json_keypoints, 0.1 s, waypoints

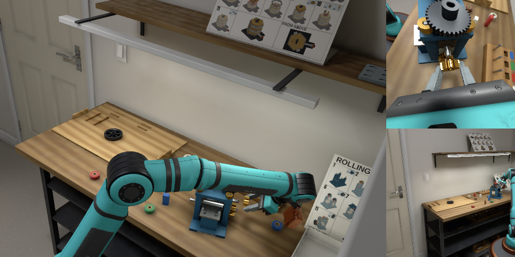R 673 -330 107, -10 70 -71, 85 43 30, 40. Base. Camera -253 -735 1014, 68 50 -53, 64 -77 9
{"arm": {"points": [685.5, -413.5, 192.4, 647.5, -342.8, 98.2, 698.7, -317.0, 116.0]}, "base": [0.0, 0.0, 0.000]}

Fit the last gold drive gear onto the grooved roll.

{"arm": {"points": [684.7, -413.0, 190.5, 650.6, -340.5, 97.7, 693.4, -318.9, 112.4]}, "base": [-0.3, 0.4, 0.000]}
